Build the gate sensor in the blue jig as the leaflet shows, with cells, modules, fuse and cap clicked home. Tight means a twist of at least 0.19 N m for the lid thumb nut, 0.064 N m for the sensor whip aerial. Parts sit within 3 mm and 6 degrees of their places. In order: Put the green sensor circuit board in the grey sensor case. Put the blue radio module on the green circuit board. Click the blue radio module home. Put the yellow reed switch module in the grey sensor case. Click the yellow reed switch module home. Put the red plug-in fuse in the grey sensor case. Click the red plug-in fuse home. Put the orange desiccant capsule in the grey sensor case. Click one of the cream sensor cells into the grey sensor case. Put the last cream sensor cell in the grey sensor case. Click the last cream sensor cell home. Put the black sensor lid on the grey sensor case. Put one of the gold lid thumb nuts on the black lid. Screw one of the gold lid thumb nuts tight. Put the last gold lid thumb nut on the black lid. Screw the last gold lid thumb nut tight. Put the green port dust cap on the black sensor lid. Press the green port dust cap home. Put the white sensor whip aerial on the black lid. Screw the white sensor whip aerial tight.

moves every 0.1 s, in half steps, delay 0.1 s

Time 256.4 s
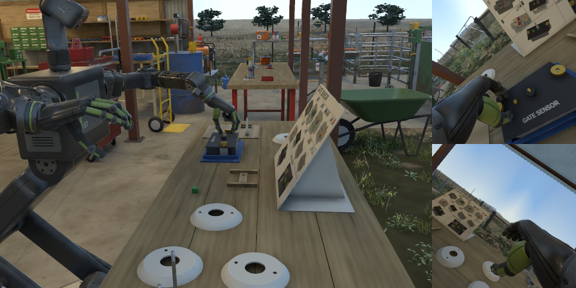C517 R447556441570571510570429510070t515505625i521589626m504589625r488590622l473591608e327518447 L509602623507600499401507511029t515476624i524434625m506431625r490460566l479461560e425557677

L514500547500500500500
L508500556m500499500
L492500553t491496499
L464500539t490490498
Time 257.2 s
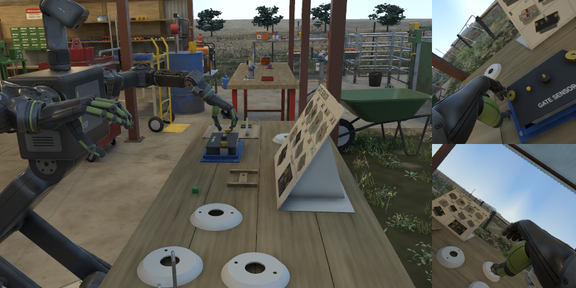C517 R447555441570571510570429510070t515505625i521589626m504589625r488590622l473591608e328518447 L506602633507600500401507510030t513474624i523426626m507431625r490460566l479461560e417555680

L507500445i500509499e538504485
L539498472t501501500i500503499m500508498e548508480
L549500506i500501500
L531500532i500499500m500501500
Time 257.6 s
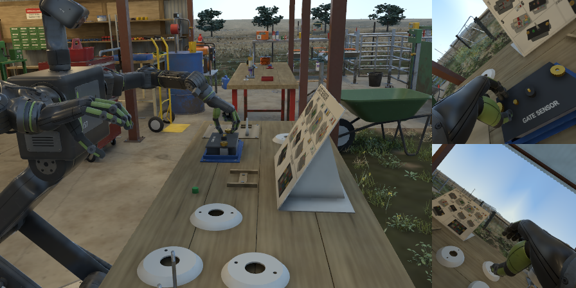C517 R447556441570571510570429510070t515505625i521589626m504589625r488590622l473591608e327518447 L509602623507600499401507511028t515475624i524432625m506430625r490460566l479461560e425557677

L512500548
L508500556
L492500553t491496500
L464500539t489490499
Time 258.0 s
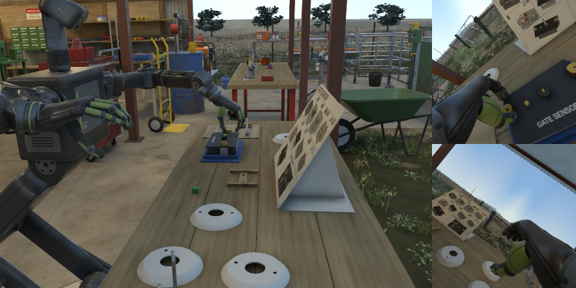C517 R446556440570571510570429510070t515505625i521589626m504589625r488590622l473591608e327518447 L513602630506600499401506511037t523483625i524432625m506431625r490460566l479461560e424556677

L455502503t496495499
L473498466t500499500
L488498442t502501500
L492500427
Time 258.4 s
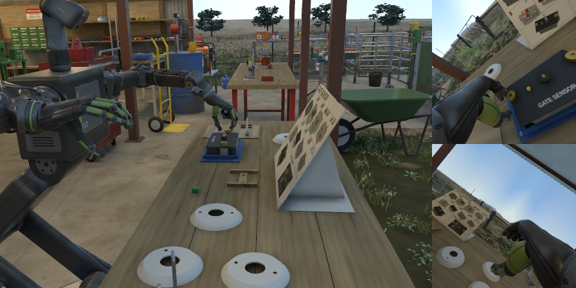C517 R447555441570571510570429510070t515505625i521589626m504589625r488590622l473591608e328518447 L506602633507600500401507510030t513474624i523426626m506431625r490460566l479461560e417555680

L509500444i500509499
L538500470i500503500m500507498
L547498508i500501500
L530500535i500499500
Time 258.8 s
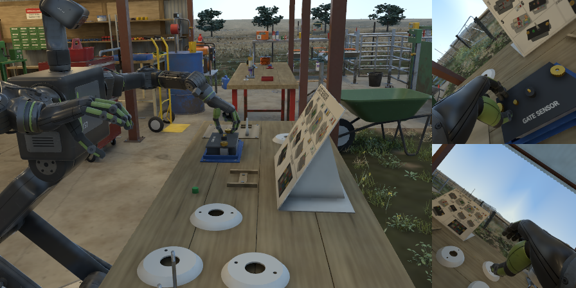C517 R447556441570571510570429510070t515505625i521589626m504589625r488590622l473591608e327518447 L511602622507600499401507511028t514475624i524432625m506431625r490460566l479461560e427557676

L512500548
L508500556m500500501
L492500553t491496499
L465500537t491490499
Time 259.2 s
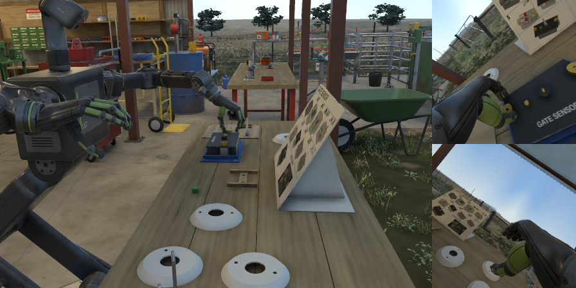C517 R446556440570571510570429510070t515505625i521589626m504589625r488590622l473591608e327518447 L512602632507600499401507511035t518481625i524431625m506431625r490460566l479461560e422556678

L457502502t498496500
L473500466t501499500
L488498442t502501500
L490500428
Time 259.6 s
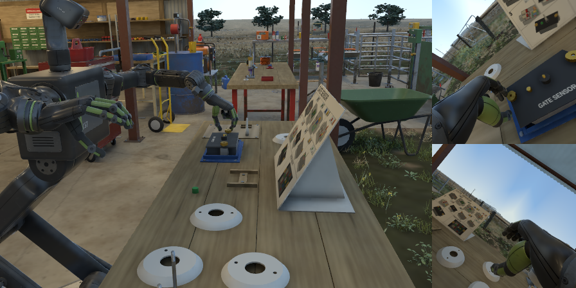C517 R447555441570571510570429510070t515505625i521589626m504589625r488590622l473591608e328518447 L506602633507600500401507510030t514474624i523426626m506431626r490460566l479461560e417555680

L507500445i500509499m501502499e539500486
L539500472i500503500m501507498e544500483
L547496508i500501500e529506486
L529502533i500499500e500502500
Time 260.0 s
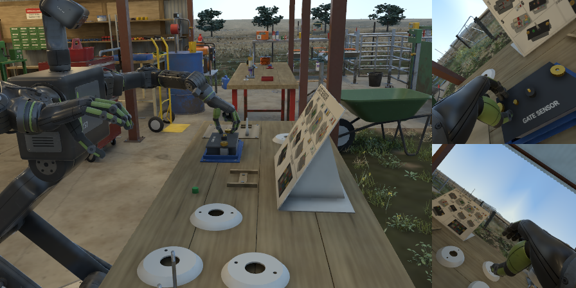C517 R447556441570571510570429510070t515505625i521589626m504589625r488590622l473591608e327518447 L509602623507600499401507511028t515475624i524433625m506431625r490460566l479461560e425556676

L512502548
L508500556t496499500
L510500547t491496500
L510500527t489491499
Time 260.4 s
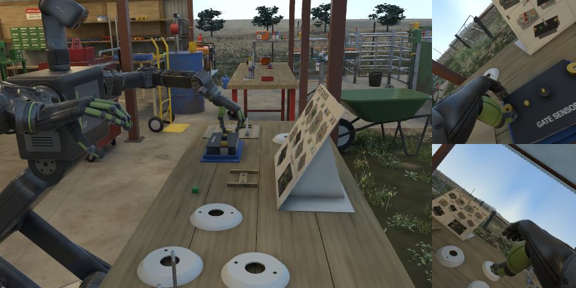C517 R446556440570571510570429510070t515505625i521589626m504589625r488590622l473591608e327518446 L513602632507600499401507511036t519482625i524432625m506432625r490460566l479461560e423556678

Lt496494499
Lt500499500
Lt502501500
hold
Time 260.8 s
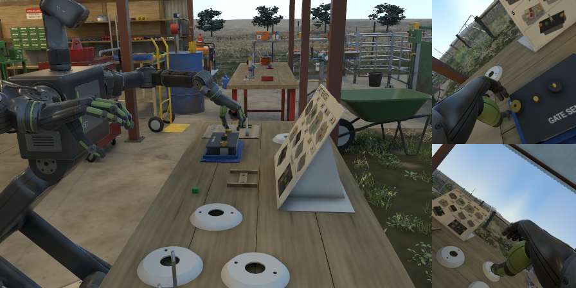C517 R447556441570571510570430510070t515505625i521589626m504589625r488590622l473591608e327518447 L514602634507600499401507511027t513474624i524432625m506432625r490460566l479461560e423556678

hold
Lt501500500
L493500500
L467500509
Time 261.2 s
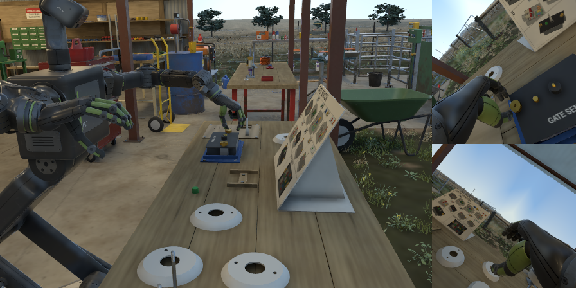C517 R447556441570571510570430510070t515505625i521589626m504589625r488590622l473591608e327518447 L513602634507600499401507511029t515475624i524432625m506432625r490460566l479461560e422556678

L450498506
L463498480
L484498450
L491500433
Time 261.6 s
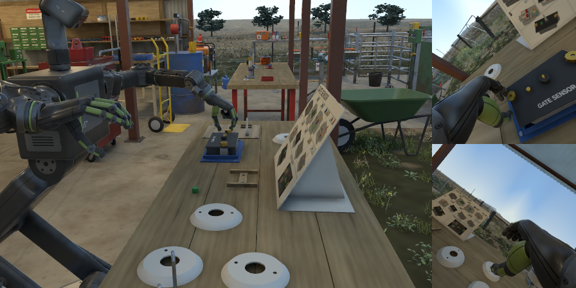C517 R447555441570571510570429510070t515505625i521589626m504589625r488590622l473591608e327518447 L506602631508600499401508510033t515475624i523423626m506431625r490460566l479461560e418555679

L499502437i501510499
L527502458
L549498492i500501500m500506498
L539498523i500499500m500501500
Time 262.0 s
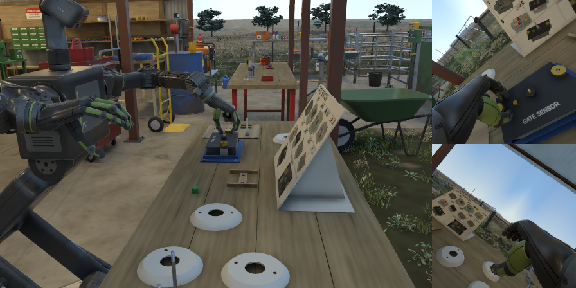C517 R447556441570571510570429510070t515505625i521589626m504589625r488590622l473591608e327518447 L511602623507600499401507511028t515475624i524433625m506432625r490460566l479461560e426557676

L519500543
L509500553
L501500556t493498499
L475500548t489493499
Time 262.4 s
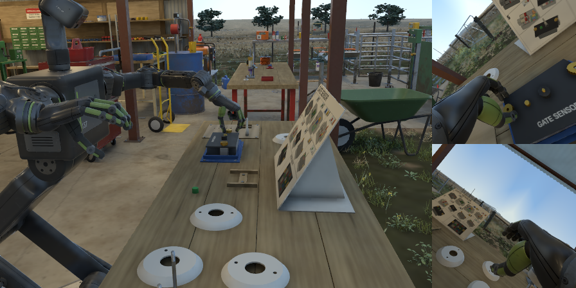C517 R446556440570571510570429510070t515505625i521589626m504589625r488590622l473591608e327518447 L512602630506600499401507511036t522483625i524432625m506432625r490460566l479461560e424557677

L457502519t493492499
L463500480t499498500
L482498451t501500500
L490500431t502501500
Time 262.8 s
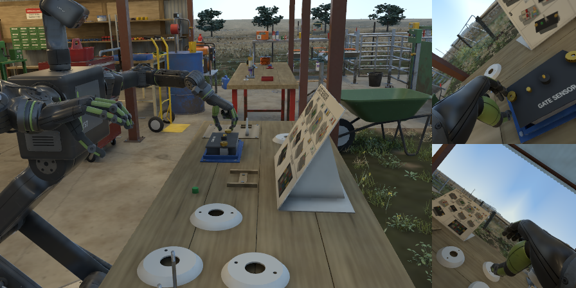C517 R447555441570571510570429510070t515505625i521589626m504589625r488590622l473591608e327518447 L506602633508600499401508510031t513474624i523425626m506432625r490460566l479461560e417555680

L499502437i500509499
L525502460e544506483
L549500492i500501500m500506498
L539498523i500499500m500501499
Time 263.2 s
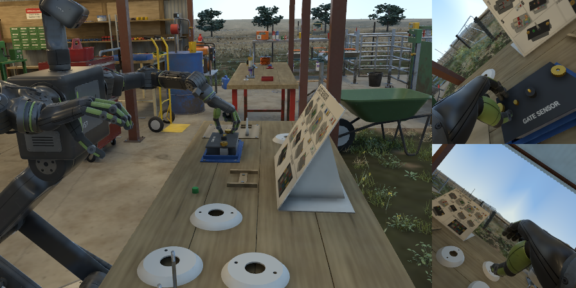C517 R447556441570571510570429510070t515505625i521589626m504589625r488590622l473591608e327518447 L509602623507600499401507511028t515475624i524432625m506431626r490460566l479461560e424557677

L519502543
L509500553
L499500557
L475502548t489494499
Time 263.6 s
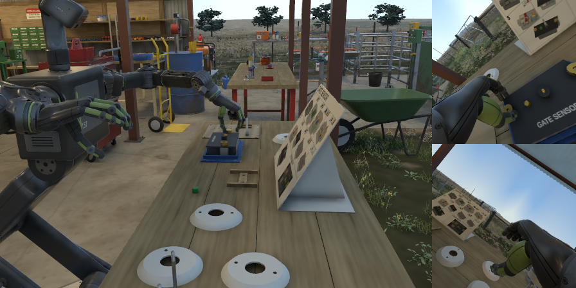C517 R446556440570571510570429510070t515505625i521589626m504589625r488590622l473591608e327518447 L512602630506600499401507511036t523482625i524431625m506432625r490460566l479461560e424557677

L458502521t492492499
L464500481t499498500
L482498451t501500500
L491500433
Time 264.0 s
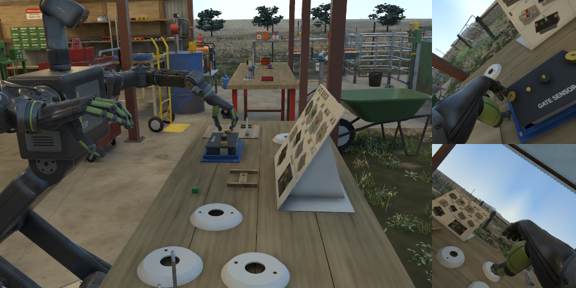C517 R447555441570571510570429510070t515505625i521589626m504589625r488590622l473591608e327518447 L506602633508600499401508510031t513474624i523425626m506432625r490460566l479461560e417555680

L499502437i501509499
L525504460m501504500
L549506492i500501500m500503500
L540502525
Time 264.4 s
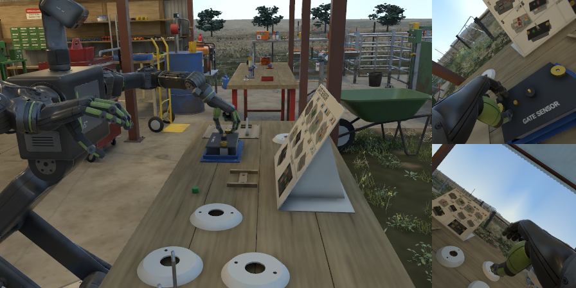C517 R447556441570571510570429510070t515505625i521589626m504589625r488590622l473591608e327518447 L509602622507600499401507511028t515475624i524433625m506431625r490460566l479461560e424557677

L520500545
L509498553i500499500
L498500556t492499500m500499500
L475500548t489494499
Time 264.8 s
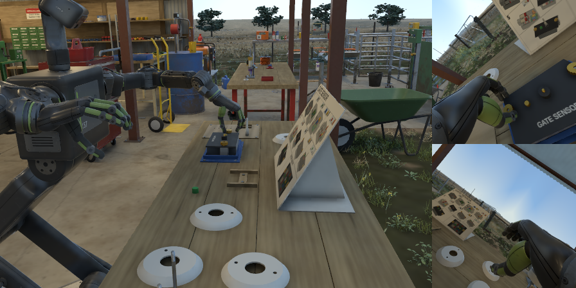C517 R446556440570571510570429510070t515505625i521589626m504589625r488590622l473591608e327518447 L512602632507600499401507511034t519481625i524431625m506432625r490460566l479461560e423557678

L458500521t493493499
L466500480t499498500
L481498450t501500500
L488500432
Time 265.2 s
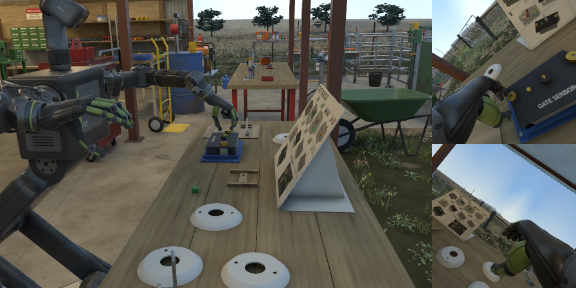C517 R447555441570571510570429510070t515505625i521589626m504589625r488590622l473591608e327518447 L506602633508600499401508510031t513475624i523426626m506431625r490460566l479461560e417555680

L498504440i500508499e538502487
L526506461t501500500m501505499e544502483
L550506494i500501500m501504500e540506483
L541500522i500499500m500501500
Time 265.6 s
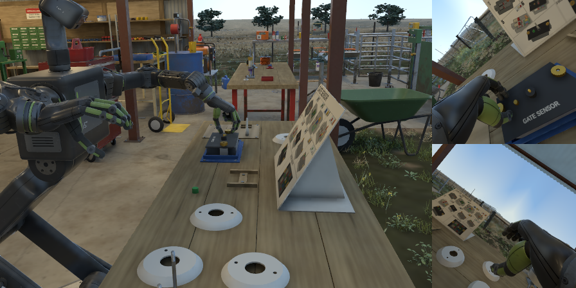C517 R447556441570571510570429510070t515505625i521589626m504589625r488590622l473591608e327519447 L509602623507600499401507511029t515475624i524432625m506431625r490460566l479461560e424556677

L519500543
L509498553
L507498554t493498500
L508500539
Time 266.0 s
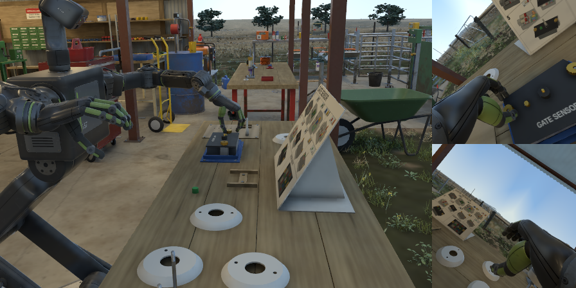C517 R446556440570571510570429510070t515505625i521589626m504589625r488590622l473591608e327518447 L513602630506600498401507512035t525482625i524431625m506431625r490460566l479461560e425556677

L508502519t488490498
Lt497496499
Lt500499500
Lt502501500
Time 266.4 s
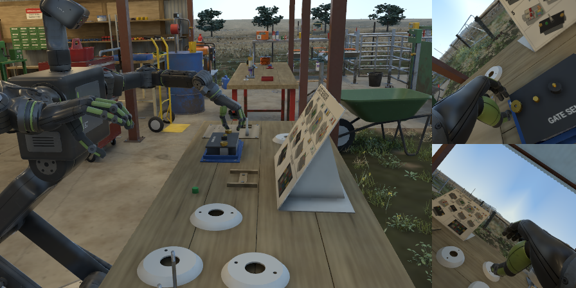C517 R447556441570571510570430510070t515505625i521589626m504589625r488590622l473591608e327518447 L514602634507600499401507511028t513474624i524431625m506431625r490460566l479461560e423556678

hold
Lt501501500
hold
hold
L472498506
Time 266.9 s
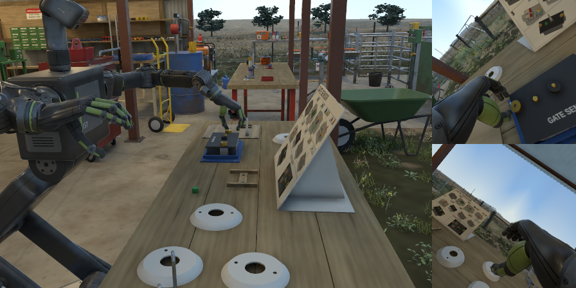C517 R447556441570571510570429510070t515505625i521589626m504589625r488590622l473591608e327518447 L513602634507600499401507511029t515475624i524431625m506431625r490460566l479461560e423556678

L447498509
L456498487
L480498455
L491502437
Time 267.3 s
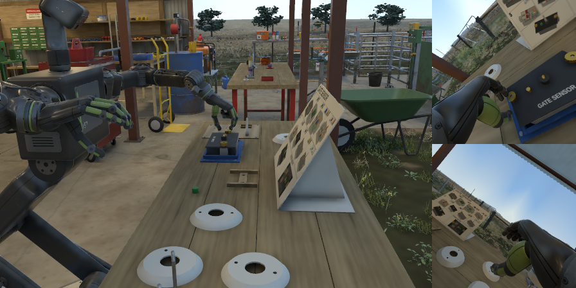C517 R447555441570571510570429510070t515505625i521589626m504589625r488590622l473591608e327518447 L506601633508600499401508511030t515475624i523428626m506431625r490460566l479461560e416555680

L497506435i501504499
L521506448i501503500
L546508479i500501500m501505499
L545502517
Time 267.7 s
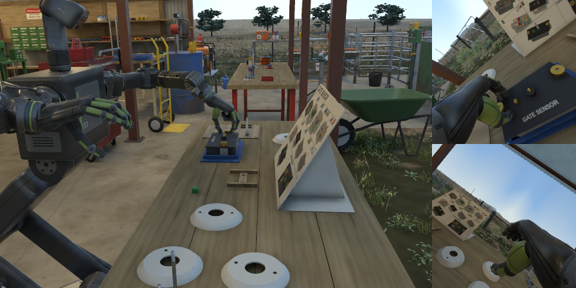C517 R447556441570571510570429510070t515505625i521589626m504589625r488590622l473591608e327518447 L508602622507600499401507511029t515475624i524432625m506431625r490460566l479461560e424557677

L522500541
L510498552
L503500555m500499500
L479500550
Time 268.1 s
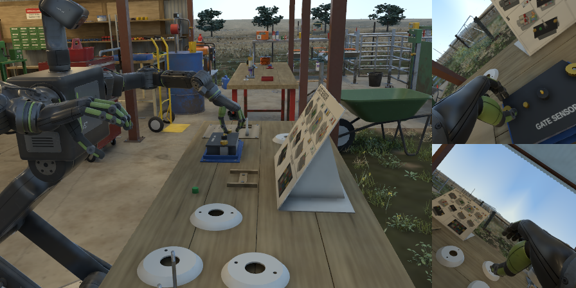C517 R446556440570571510570429510070t515505625i521589626m504589625r488590622l473591608e327518447 L513602630507600498401507512030t527477624i524432625m506432625r490460566l479461560e424557677

L455504537t485498499
L463502493t492497499
L481500457t499499500
L490500435
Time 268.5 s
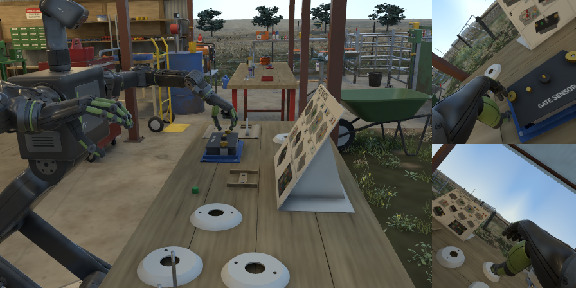C517 R447555442570571510570429510070t515505625i521589626m504589625r488590622l473591608e328518447 L506602633508600499401508510030t512475624i523429626m506431625r490460566l479461560e417555680

L494506433t503501501
L521506450i501502500m501504499
L547506483m501505500e544502483
L543500518e520498490
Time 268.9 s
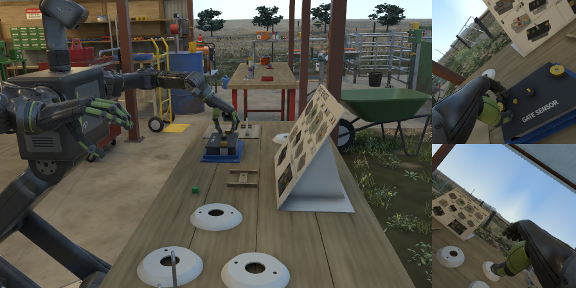C517 R447556441570571510570429510070t515505625i521589626m504589625r488590622l473591608e327518447 L509602622507600499401507511029t515475625i524432625m506430625r490460566l479461560e424557677

L522498541i500499500m500500501e491498504
L510500552e480492510
L506500553502496499500t494499499m500499500e479496508
L495500531502482503500t489498499e489500505
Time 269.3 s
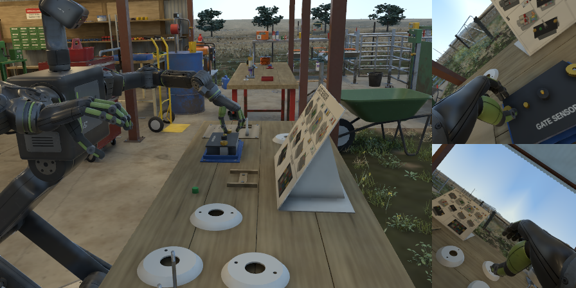C517 R447556440570571510570429510070t515505625i521589626m504589625r488590622l473591608e327518447 L513602628507600498401507511031t528477625i524431625m506431626r490460566l479461560e425556677

L485506506502470506500e504498499
L483508490501472504500t485499499e511502495
L489504485501480502500t488497499e514506492
L493504487501490502500t495498500e513504493
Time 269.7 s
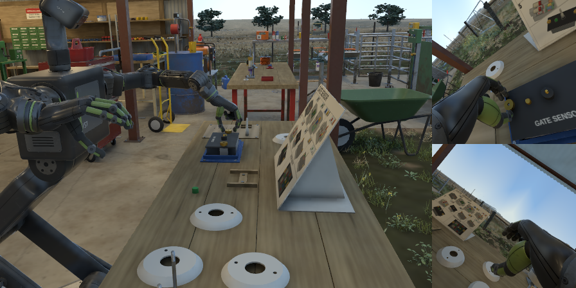C517 R447555441570571510570430510070t515505625i521589626m504589625r488590622l473591608e327518447 L509603629504600500400504492029t511475624i524431625m506431625r490460566l479461560e425557677

Lt503500501e503496500
hold
Lt504501500
hold
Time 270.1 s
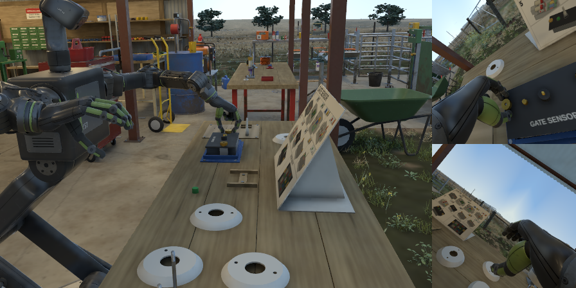C517 R447556441570571510570429510070t515505625i521589626m504589625r488590622l473591608e327518447 L509603628504600500401504491029t514475624i524431625m506431625r490460566l479461560e426556676

Lt501500500
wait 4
L503500500
hold
hold
hold
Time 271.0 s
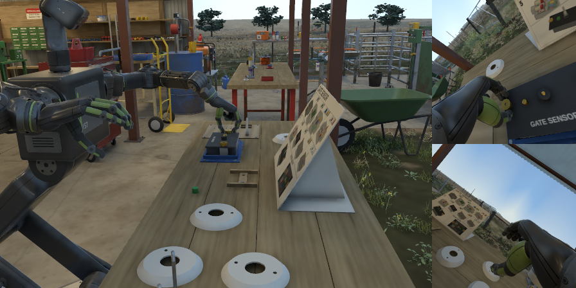C517 R447556441570571510570429510070t515505625i521589626m504589625r488590622l473591608e327519447 L509603628504600500400504491029t515475624i524431625m506431625r490460566l479461560e426556676

L503500500t500495500i500505500m500505500
hold
L503500500t500495500i500505500m500505500
Lt501496499i499501500m500501499l500500499
Lt502485495i499505498m500505497r500499498l500499498
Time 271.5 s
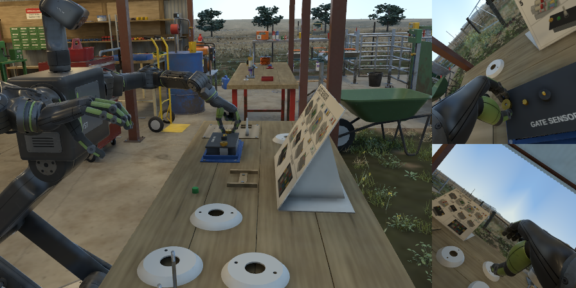C517 R447556441570571510570429510070t515505625i521589626m504589625r488590622l473591608e327519447 L509603629504600500400504491021t515472625i524436625m506436625r490460566l479461560e426556676

Lt502479493i498508497m500508496r500500497l501500497
Lt503476491i499509497m500509496l501500497
L504498499500498500500t503472488i498512496m499511495r500500497l501499497
Lt503471488m499512495r500500497l501500497
Lt503470488i498514495m499513495l500500498
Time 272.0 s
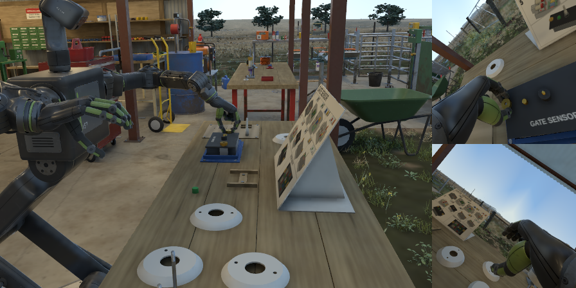C517 R447556441570571510570429510070t515505625i521589626m504589625r488590622l473591608e327519447 L509603629503600500401503490017t515469623i523437625m506437624r490460562l479460555e426556676

Lt504467485i498516494m500515494r500500497l500500498
Lt506461481i498519493m500517492l500500498
L503498498t505462481i497517493r500499497l500499498
Lt505464483i497515494m499515493l500499498
Lt504467485i497513495m498514494r500499498
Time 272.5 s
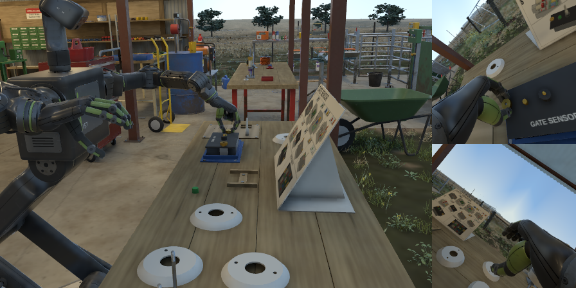C517 R447556441570571510570429510070t515505625i521589626m504589625r488590622l473591608e327519447 L509603629503600500401503490016t515469624i524438624m507438624r490459558l478460552e426556676

Lt504469487i498512495m498512494r500499499l500499499
Lt504472488i498511496m499511495l500499499
Lt503473489r500499499
Lt503474490i498511497m500510496r500499499
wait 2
L503498498500514500500
L503498498500528500500t503475491i498510496r499499500
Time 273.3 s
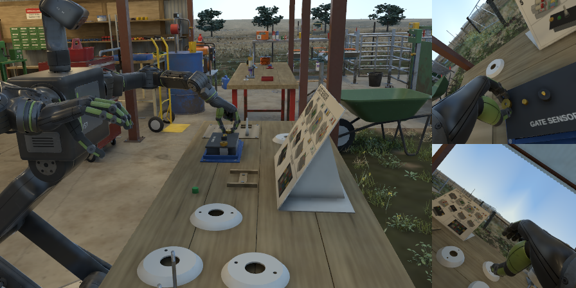C517 R447556441570571510570429510070t515505625i521589626m504589625r488590622l473591608e327519447 L509603628503600500400503494017t515469624i524438625m506438624r490458556l478458551e426556676

L503498498500534500500t503476491
L503498498500536500500
L503498498499536498500t500475491i499511496
L502498496499534498500t499471488i499514495m499511495
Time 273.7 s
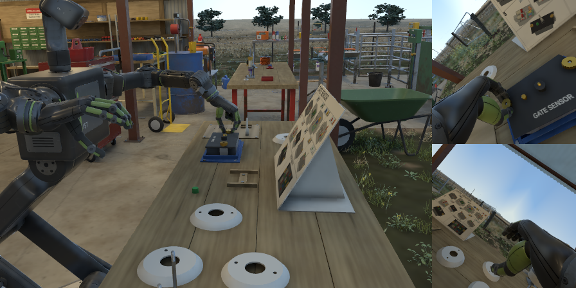C517 R447555441570571510570429510070t515505625i521589626m504589625r488590622l473591608e327519447 L509603629503600500401503516017t519469624i523437625m506439624r490457556l478458551e424556677

L502498496500534500500t498469487i498515495
L501498494500536500500
L501498494500536500500t497470487
L502498496498536501500
